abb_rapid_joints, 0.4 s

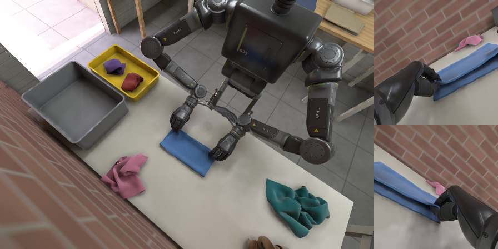R joints 61 35 -123 115 -29 -88 122, 412 -115 28, 56 5 -83, 83 0 56, 0, tips 17 46 122, 16 59 126, 3 52 125, -12 49 122, -27 51 109. L joints 62 35 -124 115 -31 -84 127, 411 98 29, 56 -15 -82, -83 0 -56, 0, tips 17 -48 121, 24 -55 126, 4 -53 125, -13 -48 122, -27 -50 109. Torso joints 351. Base. Camera 721 93 892, -38 -20 -90, -59 80 7
T_ROB_R: MoveAbsJ [61.3,35.1,-122.8,114.9,-28.5,-87.6,121.6], vmax, fine, tool0;
T_ROB_R: g_MoveTo 0.0;
T_ROB_R: Set_thumb [16.6,46.5,122.1];
T_ROB_R: Set_index [16.0,58.5,125.9];
T_ROB_R: Set_middle [3.0,52.0,124.6];
T_ROB_R: Set_ring [-12.3,49.4,121.5];
T_ROB_R: Set_little [-27.3,51.1,109.5];
T_ROB_L: MoveAbsJ [62.1,34.7,-124.0,114.5,-30.6,-84.3,126.7], vmax, fine, tool0;
T_ROB_L: g_MoveTo 0.0;
T_ROB_L: Set_thumb [16.7,-47.8,121.5];
T_ROB_L: Set_index [24.4,-55.4,126.0];
T_ROB_L: Set_middle [3.8,-53.1,124.9];
T_ROB_L: Set_ring [-12.7,-48.1,121.6];
T_ROB_L: Set_little [-27.4,-50.2,109.5];
Set_torso [350.9];
Set_base [0.0,0.0,0.0];

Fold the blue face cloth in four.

T_ROB_R: MoveAbsJ [61.3,35.2,-122.8,114.7,-28.6,-87.4,121.7], vmax, fine, tool0;
T_ROB_R: Set_thumb [19.4,72.6,107.4];
T_ROB_R: Set_index [19.4,37.1,117.3];
T_ROB_R: Set_middle [4.2,45.0,121.0];
T_ROB_R: Set_little [-27.3,51.0,109.5];
T_ROB_L: MoveAbsJ [61.6,34.8,-124.1,115.0,-31.2,-85.1,126.5], vmax, fine, tool0;
T_ROB_L: Set_thumb [19.7,-72.6,107.4];
T_ROB_L: Set_index [19.6,-35.9,116.8];
T_ROB_L: Set_middle [5.0,-45.4,120.7];
T_ROB_L: Set_ring [-12.7,-48.5,121.7];
T_ROB_L: Set_little [-27.4,-50.6,109.5];
Set_base [-0.1,0.0,0.0];
